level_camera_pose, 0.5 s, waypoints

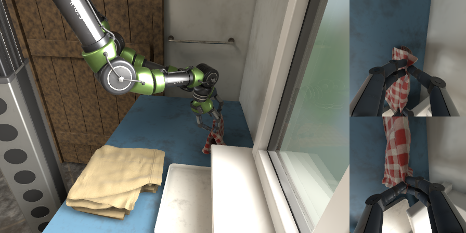R 173 473 755, 50 86 -13, 83 -52 -22, 0, tips 0 -10 143, 12 4 144, -12 3 145. L 213 472 901, 50 86 -13, 83 -52 -22, 0, tips 0 6 145, 12 -9 146, -12 -9 146. Base. Camera 597, 1 48 88, 100 -2 0
R543618439550586487583448478000t500500500i500500500m500500500 L553618475550586487583448478000t500500500i500500500m500500500 B500500500

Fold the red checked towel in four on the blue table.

R534622441554583485580444479000t500511495i500492496m500491496 L544621478554583486580444478000t500485492i500512495m500513495
